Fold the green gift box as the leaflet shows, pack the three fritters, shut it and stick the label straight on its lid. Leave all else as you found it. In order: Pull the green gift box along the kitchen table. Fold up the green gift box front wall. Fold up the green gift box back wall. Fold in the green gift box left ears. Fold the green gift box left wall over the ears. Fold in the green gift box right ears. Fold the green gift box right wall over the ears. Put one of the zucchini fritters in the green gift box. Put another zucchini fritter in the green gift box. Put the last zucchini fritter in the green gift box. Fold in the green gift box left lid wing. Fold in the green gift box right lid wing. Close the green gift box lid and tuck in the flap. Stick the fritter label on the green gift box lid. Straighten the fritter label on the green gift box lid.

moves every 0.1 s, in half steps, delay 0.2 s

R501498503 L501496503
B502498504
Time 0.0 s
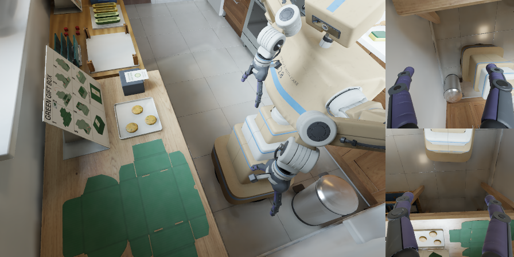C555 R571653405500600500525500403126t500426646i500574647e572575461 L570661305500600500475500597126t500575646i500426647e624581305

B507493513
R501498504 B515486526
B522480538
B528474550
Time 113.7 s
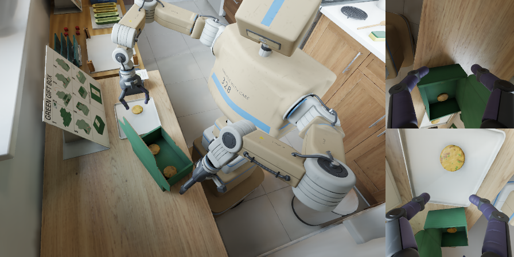C555 R448688410512596476589500545071t500456646i500543647e460611474 L514680313469595492430472435076t500547646i500454647e577598288

R492528518502502501500
hold
R504498499
hold
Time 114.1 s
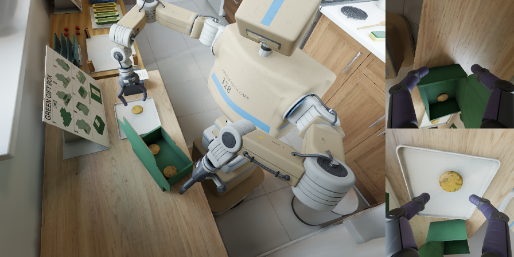C555 R444694418511597476591500542071t500456646i500543647e461615482 L514680313469595492430472435076t500547646i500454647e577599288

hold
hold
R503496497
hold
hold
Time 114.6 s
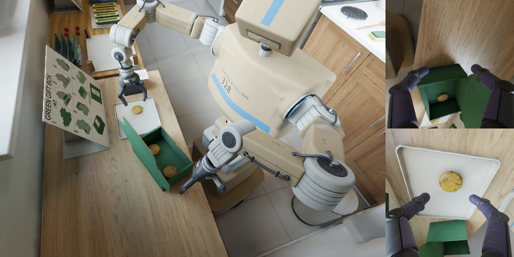C555 R444694418511597477591500542071t500456646i500543647e461615482 L514680313469595492430472435076t500547646i500454647e577598288

hold
R504528501e497506497
R503556503
R503560503
R501548503
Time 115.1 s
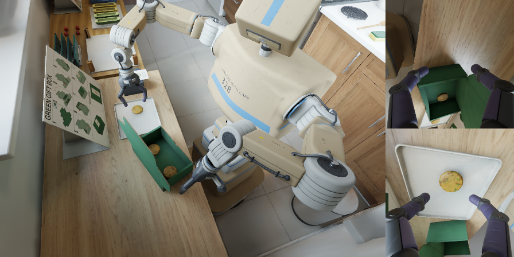C555 R445697418511597477591500542071t500456646i500543647e460615481 L514680313469595492430472435076t500547646i500454647e577599288

R502528501
hold
hold
hold
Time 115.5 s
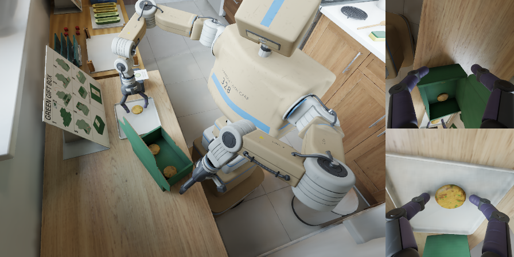C555 R444707418511597477591499542071t500456646i500544646e459620480 L514680313469595492430472435076t500547646i500454647e577599288

Rt500512500i500488500
hold
R504500501t500512500i500488500
Rt500501500i500498500
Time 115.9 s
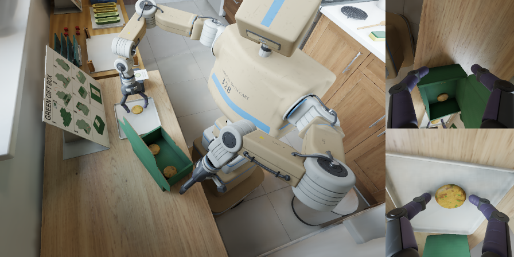C555 R444707418511597477591500542062t500462646i500540646e459620480 L514680313469595492430472435076t500547646i500454647e577599288

Rt500503499i500494499
Rt500507498i500488498
R502486501t500508499i500487498
R502460501t500509499i500486498
R503430499
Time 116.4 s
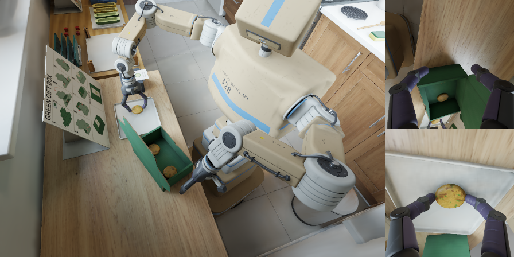C555 R445707418511597477591500542052t500467645i500535646e460620480 L514680313469595492430472435076t500547646i500454647e577599288

R504410499t500510498i500487498
R511414485500502500500
R522432461
R531458439
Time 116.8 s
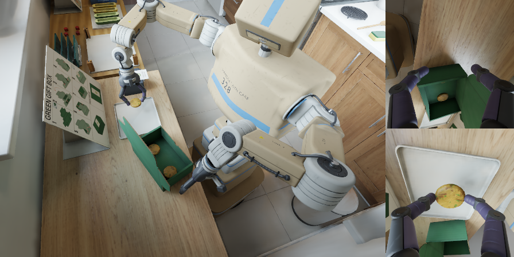C555 R445692418510597476591501542050t500467646i500534646e461615482 L514680313469595492430472435076t500547646i500454647e577599288

R543480417501502498500
R548490407e493488415
R552494403500502500500e498484411
R551496405e503492410
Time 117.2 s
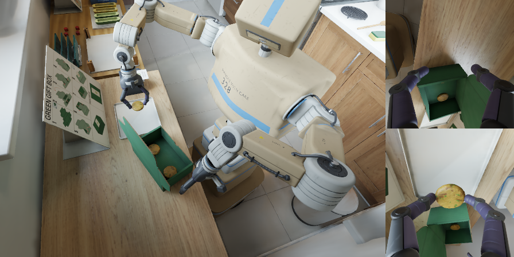C555 R452685403511597476592500540050t500468646i500534646e460610473 L514680313469595492430472435076t500547646i500454647e577599288

R552496403500502500500
R552496408500504500500
R556498409
R560500410499502502500
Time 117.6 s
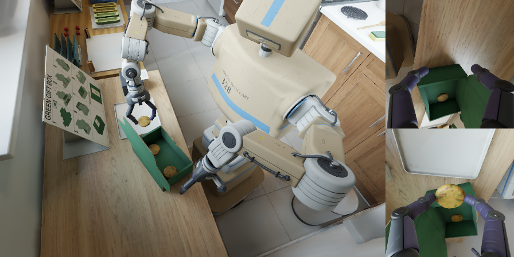C555 R462684381510597477592499539050t500468646i500534646e460607453 L514680313469595492430472435076t500547646i500454647e577599288

R560500415
R560500415
R560502415498502499500
R547500436
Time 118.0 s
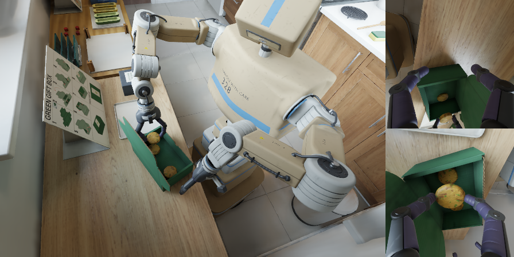C555 R475685361510597478593500538050t500468646i500534646e466608433 L514680313469595492430472435076t500547646i500454647e577599288

R522498472
hold
hold
hold
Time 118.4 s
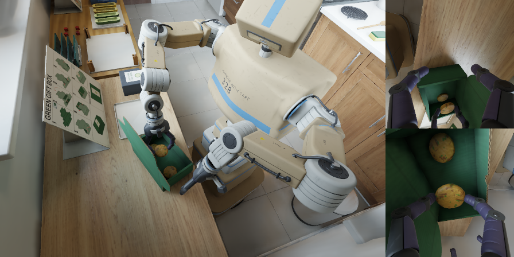C555 R483685349510597477593499537050t500468646i500534646e474609419 L514680313469595492430472435076t500547646i500454647e577599288

hold
hold
R500498506
hold
hold
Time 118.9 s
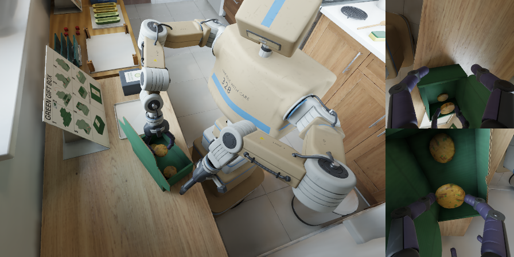C555 R482685350510597477593500537050t500468646i500534646e473609420 L514680313469595492430472435076t500547646i500454647e577599288

hold
R501534503
R501570503
R503574503
